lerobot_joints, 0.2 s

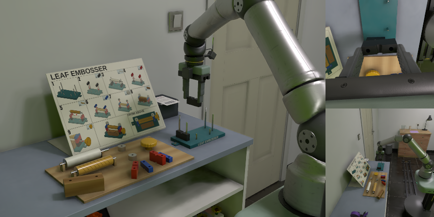R joints 14 40 -7 77 5 64 66, 621 -188 170, 0 0 -100, -100 -5 0, 57. Torso joints 502. Base. Camera -312 778 576, 71 -63 -32, -66 -75 0
{"j1.pos": 13.8, "j2.pos": 40.0, "j3.pos": -6.7, "j4.pos": 76.7, "j5.pos": 4.9, "j6.pos": 63.6, "j7.pos": 66.1, "grip.pos": 51, "t1.pos": 502.0, "forward.pos": 0.0, "left.pos": 0.0, "turn_left.pos": 0.0}

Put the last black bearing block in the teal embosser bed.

{"j1.pos": 18.2, "j2.pos": 43.9, "j3.pos": -7.5, "j4.pos": 69.3, "j5.pos": 5.6, "j6.pos": 67.0, "j7.pos": 63.3, "grip.pos": 42, "t1.pos": 502.0, "forward.pos": 0.0, "left.pos": 0.0, "turn_left.pos": 0.0}
